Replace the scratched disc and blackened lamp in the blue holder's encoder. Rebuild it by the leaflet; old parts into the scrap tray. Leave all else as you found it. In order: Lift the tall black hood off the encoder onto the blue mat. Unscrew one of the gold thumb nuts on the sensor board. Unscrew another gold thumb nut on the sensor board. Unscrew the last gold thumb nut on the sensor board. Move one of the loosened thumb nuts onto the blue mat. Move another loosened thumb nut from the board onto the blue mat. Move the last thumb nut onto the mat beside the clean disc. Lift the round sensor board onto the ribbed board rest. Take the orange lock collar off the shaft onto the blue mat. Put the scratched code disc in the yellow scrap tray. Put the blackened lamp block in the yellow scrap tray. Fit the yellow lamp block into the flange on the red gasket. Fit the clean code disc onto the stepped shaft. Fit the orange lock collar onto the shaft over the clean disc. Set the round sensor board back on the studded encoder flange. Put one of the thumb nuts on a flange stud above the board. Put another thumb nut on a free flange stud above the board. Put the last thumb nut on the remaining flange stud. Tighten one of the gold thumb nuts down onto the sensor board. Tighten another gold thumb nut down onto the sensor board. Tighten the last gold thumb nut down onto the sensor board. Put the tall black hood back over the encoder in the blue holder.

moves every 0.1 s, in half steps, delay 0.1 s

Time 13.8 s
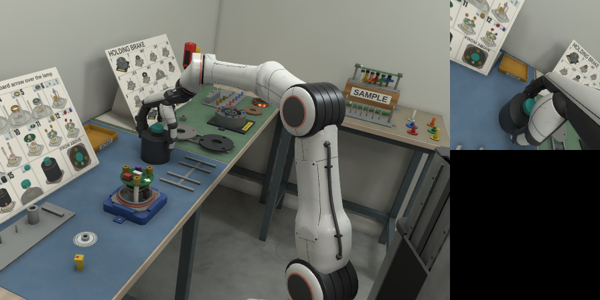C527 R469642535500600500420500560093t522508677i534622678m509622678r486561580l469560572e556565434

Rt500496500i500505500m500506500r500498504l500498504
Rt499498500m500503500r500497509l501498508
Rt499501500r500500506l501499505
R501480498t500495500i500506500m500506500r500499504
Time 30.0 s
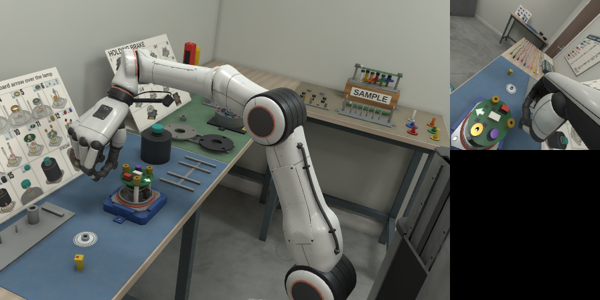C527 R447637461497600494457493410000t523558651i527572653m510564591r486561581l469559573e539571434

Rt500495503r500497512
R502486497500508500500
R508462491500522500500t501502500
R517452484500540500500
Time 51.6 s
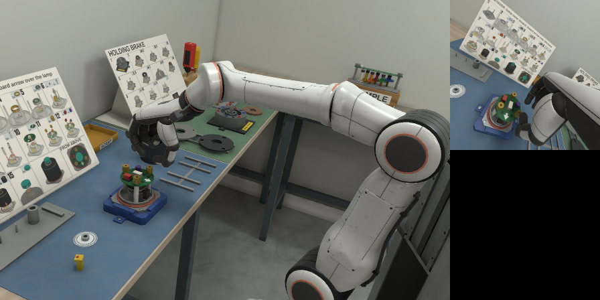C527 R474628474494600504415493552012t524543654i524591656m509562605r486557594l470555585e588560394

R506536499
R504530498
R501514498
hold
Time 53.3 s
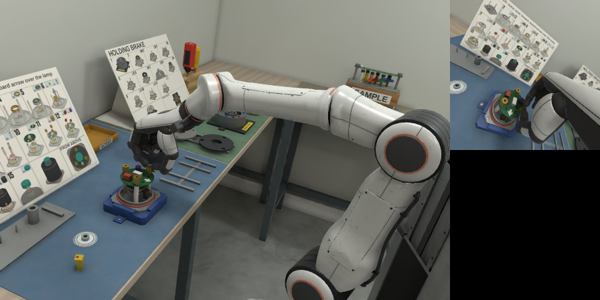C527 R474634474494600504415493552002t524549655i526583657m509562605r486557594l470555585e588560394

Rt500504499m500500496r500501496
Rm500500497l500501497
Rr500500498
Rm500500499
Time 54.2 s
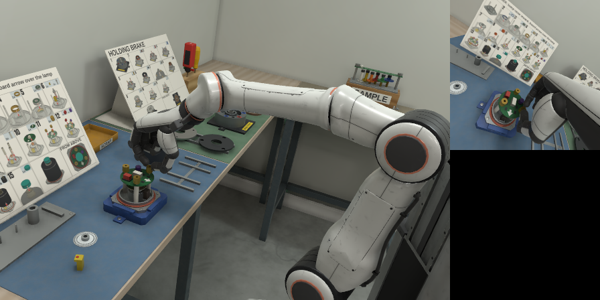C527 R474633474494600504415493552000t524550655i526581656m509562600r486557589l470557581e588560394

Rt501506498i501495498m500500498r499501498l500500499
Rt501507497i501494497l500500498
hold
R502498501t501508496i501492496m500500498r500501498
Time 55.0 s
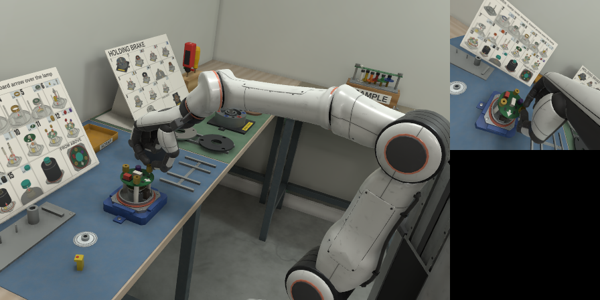C527 R474632474494600504415493552000t524551655i526581657m509562596r486559586l470557578e588560394

R500492500t501507497i501493497m500500496r500501496l500501497
R500480500t501506497i501494497m500500496l500501497
R499460502m500501496r500501497l500501497
R497450512i501495497r500501497
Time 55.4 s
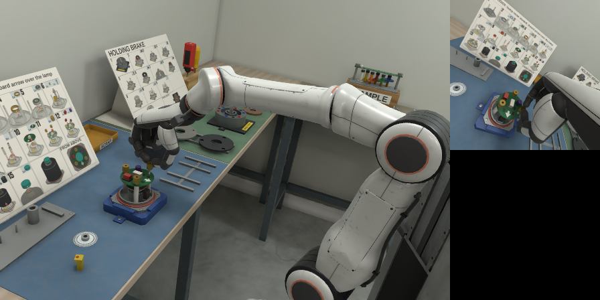C527 R474630474494600504415493552000t524551655i526581658m509562592r486560582l469559574e588560393

R488474542i501494497m500501498
R477514571t501505498i501495497
R473558578t501506498i501494497
R477584568t501507497i501493496
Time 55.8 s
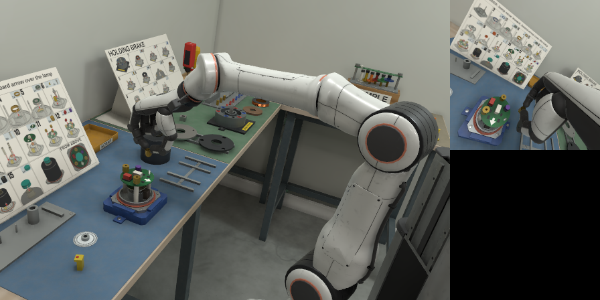C527 R471627485494600503415493552000t524550655i526581657m509564589r486561580l469559573e582559398

R482594559t501508496
R483594553t501509496i501492496
R487586539t502510495i502491495
R493574526
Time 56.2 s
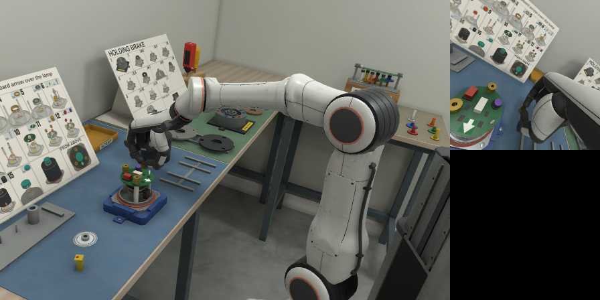C527 R466647497495600502415494552000t524551655i526581657m509564589r486561580l469559573e570558409

R499548513
R501522503
hold
Rt501507497i501493497
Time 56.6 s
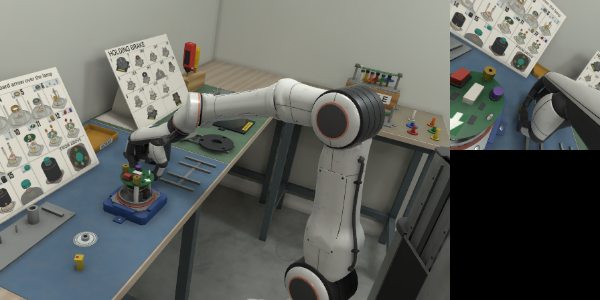C527 R466656500494600503415493552000t525551655i526581657m509564589r486561580l469559573e566559414

Rt500505498i500496498
R501500498
Rt501504498
Rt500501499i500499499
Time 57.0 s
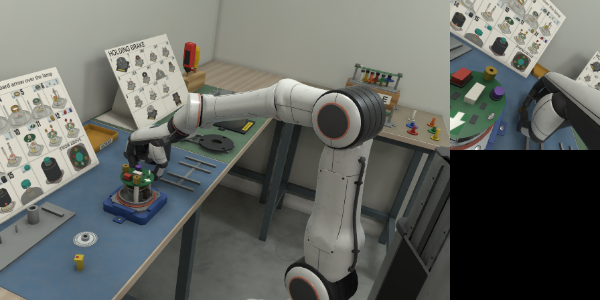C527 R466656500494600504415493552000t524551655i526581657m509564589r486561580l469559573e566559414

Rt500499500i500501500
Rt500498500
Rt500497500i500502500
Rt501497500i500503500
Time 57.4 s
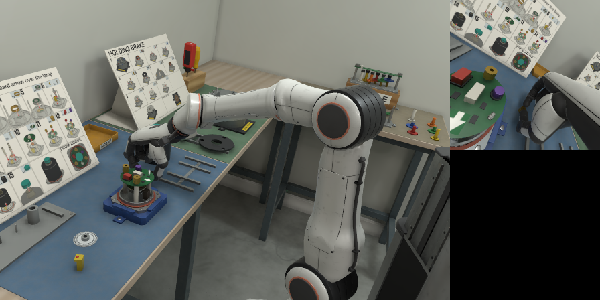C527 R466656500494600503415493552002t525549655i526582657m509564589r486561580l469559573e566559414

Rt500496500i499506500m500499504r500499502l500499502
Rt500499500i500504500m500499508r500498506l500500504
Ri500502499m500499508r500498505l501498504
Rm500500509r500498509l501498508
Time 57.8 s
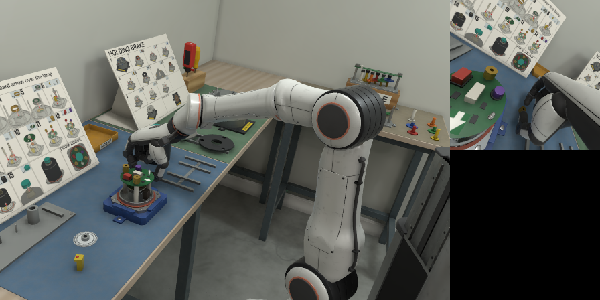C527 R466656500494600503415493552007t525546655i525587657m509562595r486559584l468559576e566559414

Rm500499508l501498506
Rm500500503r500499506l500501504
Rm499500503r500500503l501500502
Rr500500502
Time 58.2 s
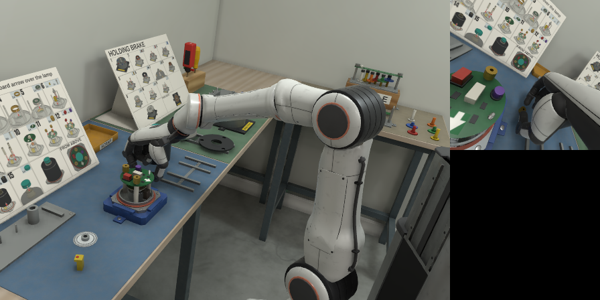C527 R466656500494600503415493552007t525547655i525587656m509562603r486557592l469557583e566559414

hold
R500492496t499497500i499503500m500500501l500499501
R501462484l500499501
R502426471
R504402455t500499500
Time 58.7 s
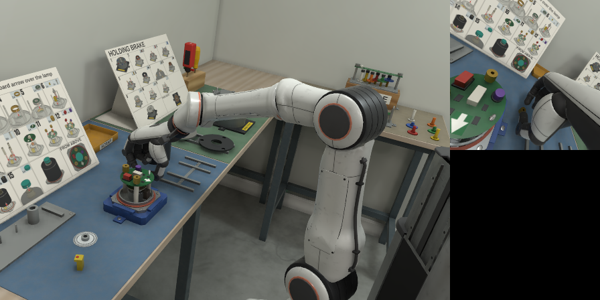C527 R466653498494600503415493552010t524545655i525589656m509562605r486557593l470556584e568559412

R504398444
R506414438
R506436429
R506460410
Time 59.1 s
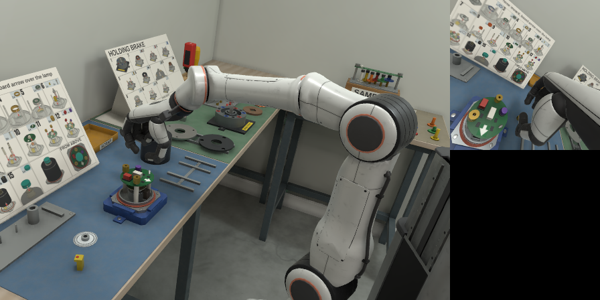C527 R467633487493600504415492552011t524543655i525590656m509562605r486557593l470555584e577558403

R508482392
R508500397
R505506416
R503506453
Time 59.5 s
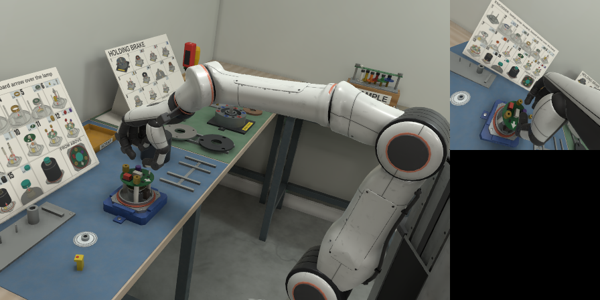C527 R468628466493600505415492552011t524543655i525590656m509562605r486557593l470555584e590560395

hold
hold
hold
hold
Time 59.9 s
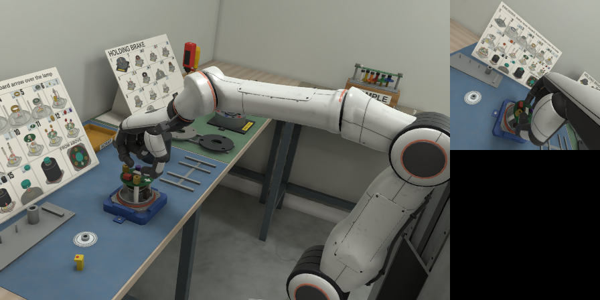C527 R469629460494600504415493552011t524543655i525590656m509562605r486557593l470555584e593561394

R499516497
R499530497
R501526498
R500514500
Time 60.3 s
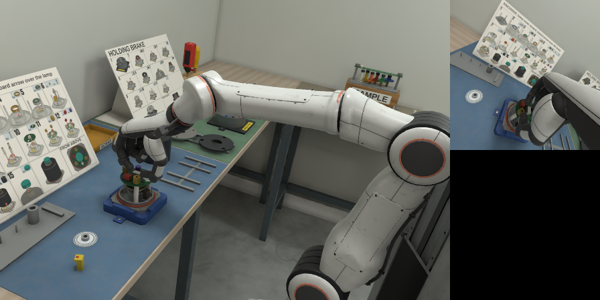C527 R469632460494600504415493552011t524543655i525590656m509562605r486557593l470555584e593561395

hold
hold
Rt500503500i500497500
Rt500506500i500495500
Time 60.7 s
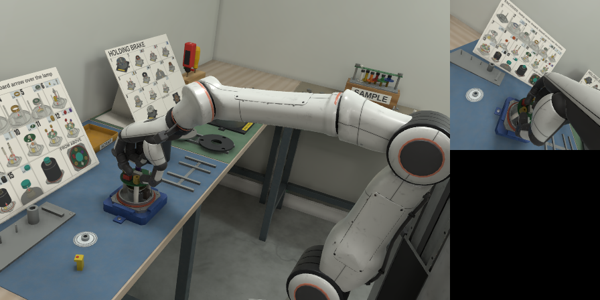C527 R469634460494600504415493552011t524543655i525590656m509562605r486557593l470555584e593560395

Rt500505500i501495500
Rt500503500i501495500
Rt500497500i501495500
Ri500495500
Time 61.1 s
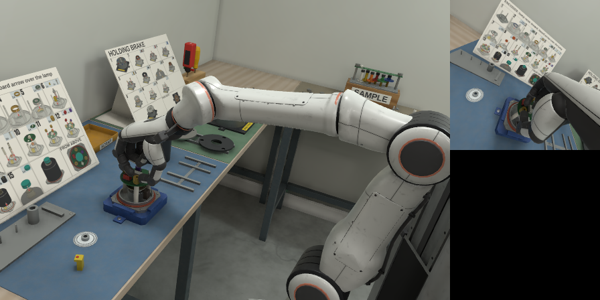C527 R469634460494600504415493552004t524548655i526585657m509561605r486557593l470555584e593561395

Ri500495500
Ri500495500
Rt500504499i500498498
R503500499t501506498i501497497m500500498r500500498l501500498
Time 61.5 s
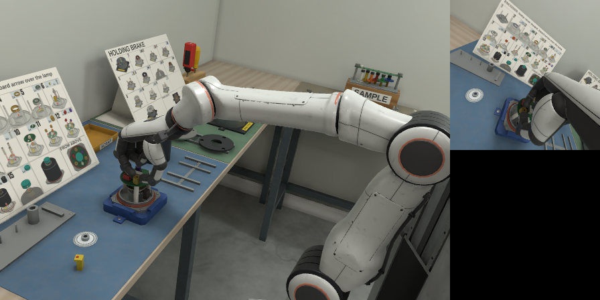C527 R468634460494600504415493552004t524545655i526581658m509561605r486557593l470555584e593560395

Rt501506498i501496497m500500497r500501497l501501497
Rm500500496r500501497
Rr500501498
Rr499500498l500500499
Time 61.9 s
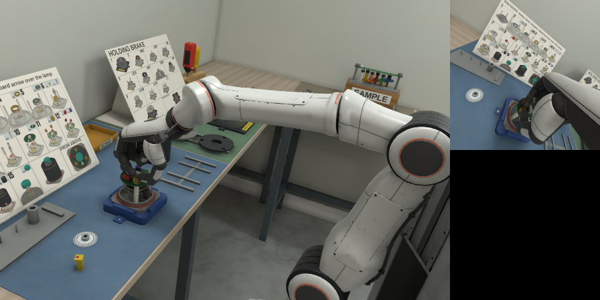C527 R469634460494600504415493552001t525549654i526581656m509562601r486558590l470556581e593561395

Rm500500499
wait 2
R500498500
R500494500
R500492500
R500492500
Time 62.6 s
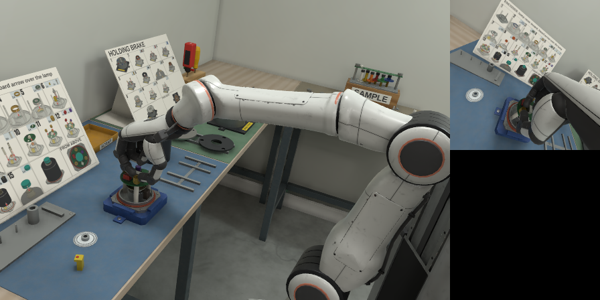C527 R469633460494600504415493552001t525549654i526580656m509562600r486557589l470556581e593561395

R501492498t500504499i501494498m500500499r500501499l500500499
Rt500505498m500501498r500501498
Rt500506498i501493497l501500498
Rt501508497i501492496m500500498r500501498l501501498
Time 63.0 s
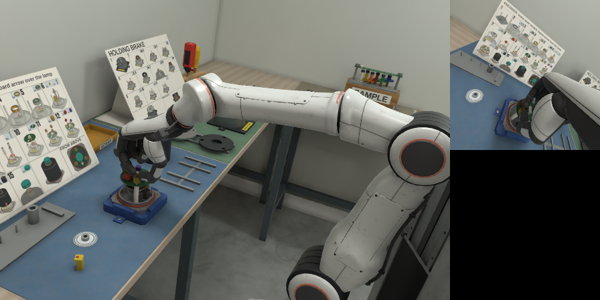C527 R469632460494600504415493552001t524549654i526580657m509562599r486558588l469556580e593561394

R502500501m500500496r500501496l501501497
Rt501508497m500500496l501501497
Rt501505499i501496499m500500496r500501496l500501497
R500490500t499501502i499500503m500500511r500498509l500498508
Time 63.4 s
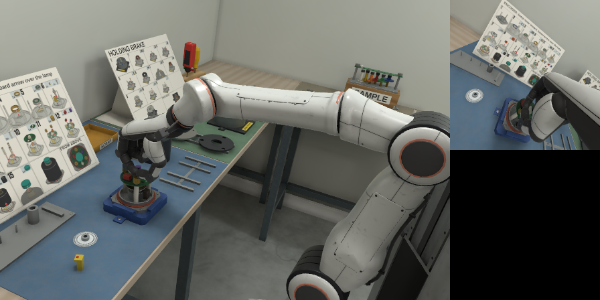C527 R469632460494600504415493552000t525555652i527573654m509562594r486559584l470558576e593561394

R502480501t499501502
R504474505t499503501
Rt500501500
Rt501504498i501495498m500500496r500501497l501501497
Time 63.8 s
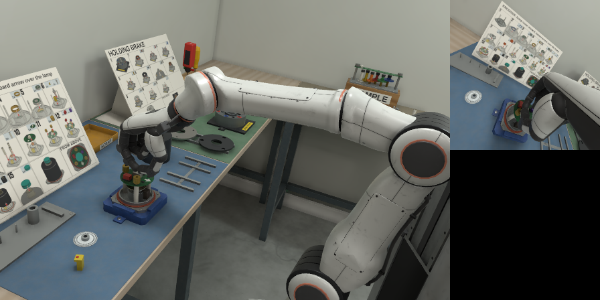C527 R469628460494600504415493552000t524556655i526575657m509562605r486557593l469556584e593561394

Rt501502499i501497499r500500496
Ri501497499m500500495r500500496l501501496
Rt500501499i500499499
R497500498t500497499i499505499m500500501r500500501l500499501
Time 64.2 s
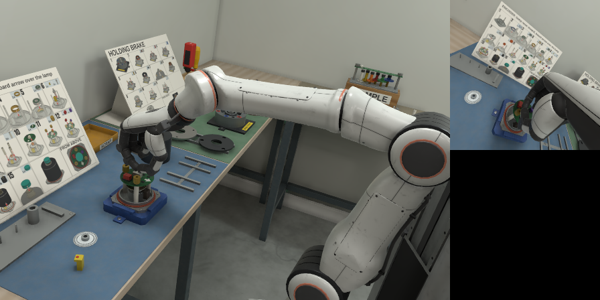C527 R469628460494600504415493552000t524556655i527573657m509562600r486557589l470557580e593561394

R497502498t500490501i498512500m499500503r500500503l500500502
Rt500488502i498515500l500499504
Rt500491500m500500503r500500503
Rm500500503
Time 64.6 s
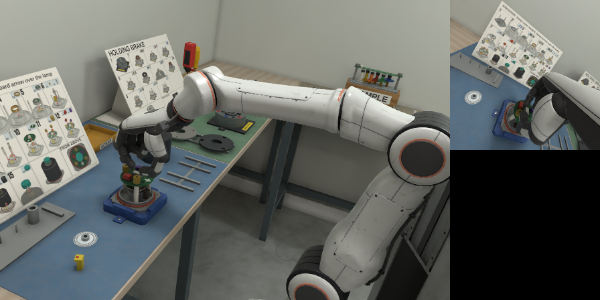C527 R469629460494600504415493552007t524546656i525587657m509562603r486557592l470556583e593561394

Rt500499499
Rr500500501
hold
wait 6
R500516500
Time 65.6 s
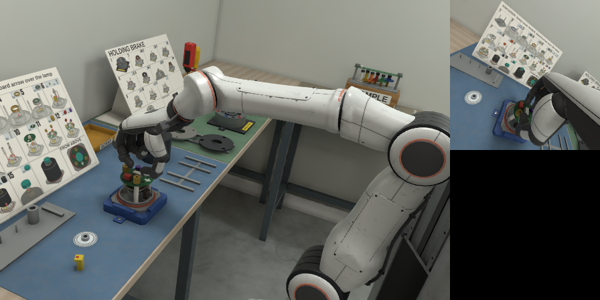C527 R469629460494600504415493552011t524544655i525590657m509562605r486557594l470555584e593561394

R500530500
R500528500
R502514501
hold
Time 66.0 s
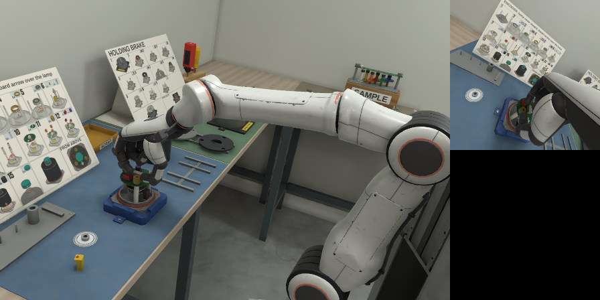C527 R469634460494600504415493552011t524544655i525590657m509562605r486557594l470555584e592560395

hold
hold
Rt500505500i500495500
hold
Ri500495500
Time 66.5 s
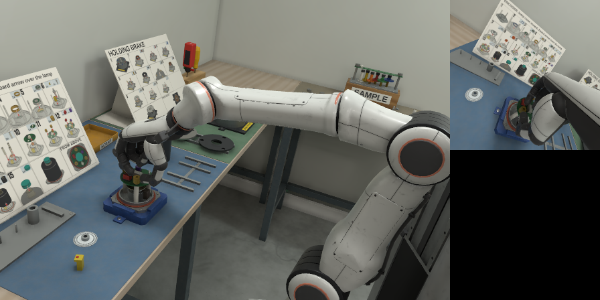C527 R469634460494600504415493552007t524546655i525588657m509562605r486557594l470555584e593561394

Rt500503500i501495500
Ri501495500
Rt500499500i501494500
Ri500499499
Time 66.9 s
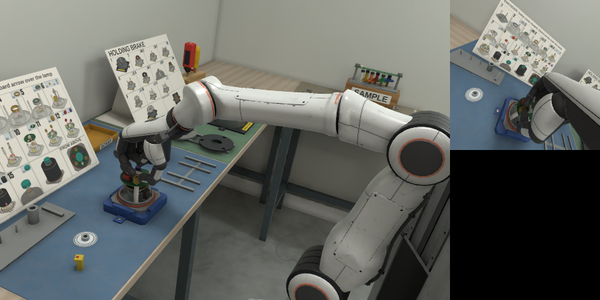C527 R469634460494600504415493552002t524549655i526582657m509562605r486557594l470555584e593561394

Rt500503498i500497497m500500499r500500498l501500499
Rt501504498m500500497r500501497l501500498
Rt501505499i501497499l500501497
Rm500500497r500501498
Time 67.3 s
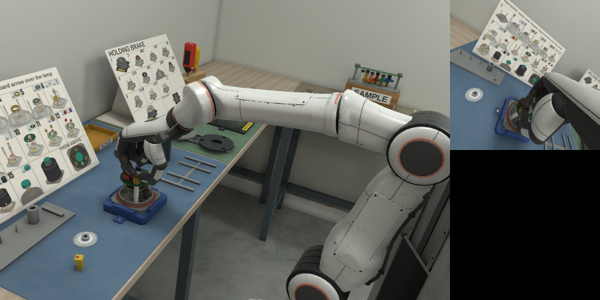C527 R469634460494600504415493552001t524549654i526581656m509562603r486557592l470556583e593561394

Ri500497500
Rr500500499
hold
R500498500
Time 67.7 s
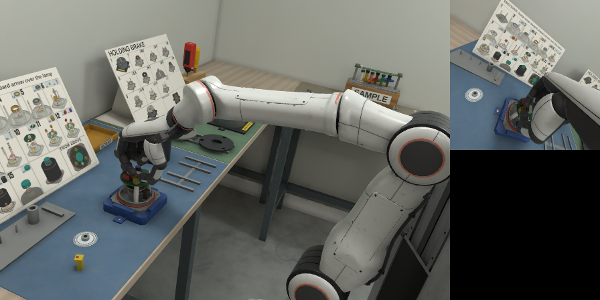C527 R469634460494600504415493552000t524550655i526581657m509562601r486558590l469556581e593561394

R500496500
R500494500
R500494500t500505498i501495498m500500499r499500499l501500499
hold
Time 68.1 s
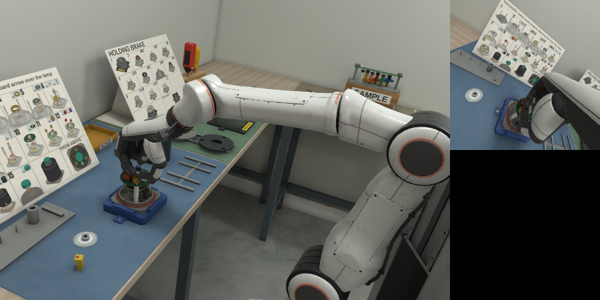C527 R469633460494600504415493552000t525550655i526581657m509562601r486558590l469556581e593561394

Rt500506497i501494497m500500498r500500498
Rt501507497i501493497l500500499
Ri501492496r500501498
Rt501508497m500500499l500500499
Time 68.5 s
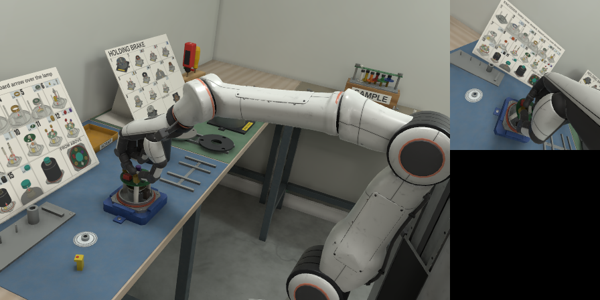C527 R469633460494600504415493552000t524550655i526580657m509562599r486558588l470556580e593561394

hold
R501494498t501509496i502491495m500500498r500500499l501501498
R501484498t501510496i502490495m500500497r500501498
R504468505t501510495m500501497r500501497l501501497
